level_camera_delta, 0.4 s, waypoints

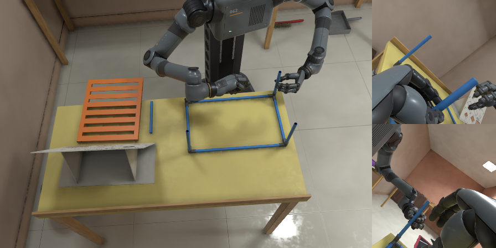R 162 1099 813, 63 76 17, 73 -65 21, 42, tips 17 17 124, 26 76 124, 6 76 125, -13 40 67. L 350 1160 875, -100 -1 -6, -6 2 100, 7, tips 17 -35 124, 25 -59 125, 6 -58 124, -14 -42 57. Base. Camera 2051, -5 86 50, 100 6 0

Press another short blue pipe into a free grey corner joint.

R500500499500500500499t500500500i500500500r500500500 L501496500501500499493t503470487i499517493m500513493r500501501 B500500500
